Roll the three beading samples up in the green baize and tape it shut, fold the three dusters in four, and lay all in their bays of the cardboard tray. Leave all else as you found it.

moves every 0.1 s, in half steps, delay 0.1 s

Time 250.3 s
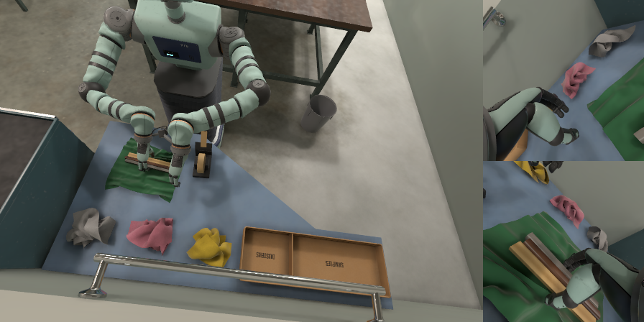C564 R432715346501600505478505403052t513508605i518572605m503572605e374683407 L466693322499600494512506599031t512483604i518439605m503439605e535643385

R500500508t500497500i500504500m500504501
R500500508t500492500i500510500m500510501
R500500508500500500500t500497500i500505500m500506501
R500500508498500500500t500494500i500505500m500511500
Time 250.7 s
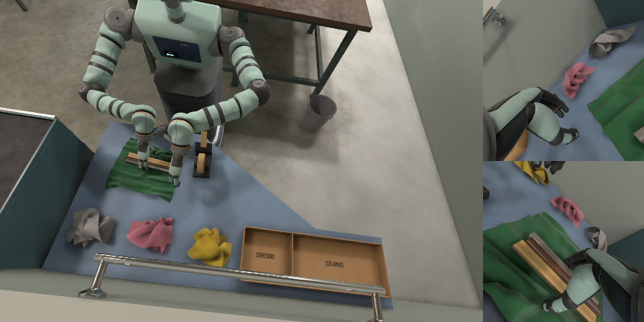C564 R432715348501600504478504403065t513501605i518580606m503578605e373684407 L466693322499600494512506599031t512483604i518439605m503439605e535643385

R501500506i500501500m500509499
R501500506500500500500t500493500i500504500m500512499
R501500506m500509499
hold
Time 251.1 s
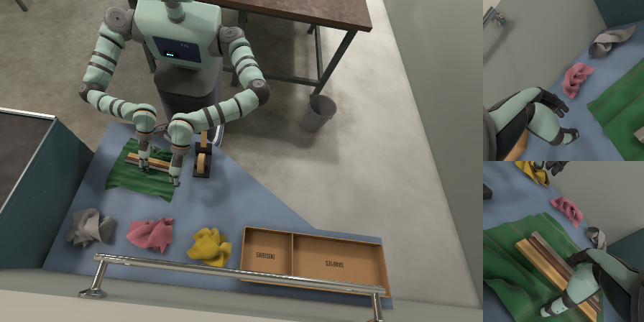C564 R432716349501600502478502403080t513495605i518585605m503589605e373684408 L466693322499600494512506599031t512483604i518439605m503439605e534643385

hold
Rm500501500
Rm500499500
Rm500497501
